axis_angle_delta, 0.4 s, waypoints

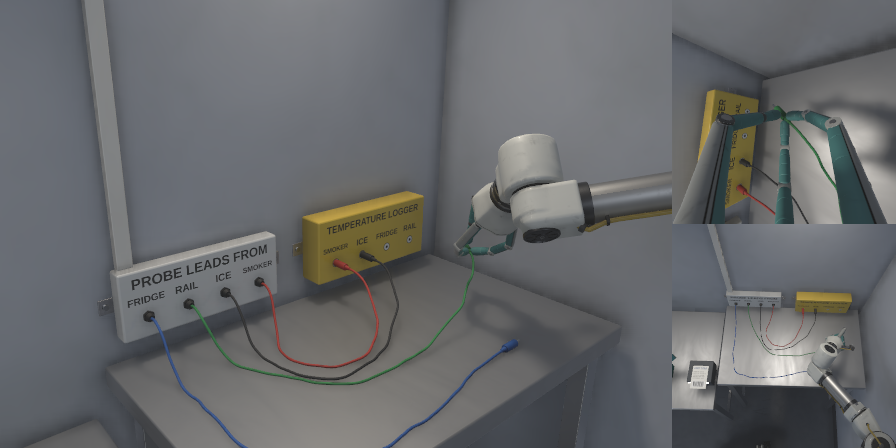R 659 -620 1010, 54 -50 -67, -50 45 -74, 9, tips 0 -12 199, 7 6 202, -8 6 202. Base. Camera 170 302 1395, 63 -71 -32, -75 -66 0

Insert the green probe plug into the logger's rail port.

position: 6.7 -2.4 -1.5; rotation: 0.01 -0.02 1.00 29.2; gripper: 0.0; thumb: 0.0 0.0 0.0; index: -0.8 -0.1 -0.2; middle: 0.8 -0.1 -0.2
base: 0.0 0.0 0.0
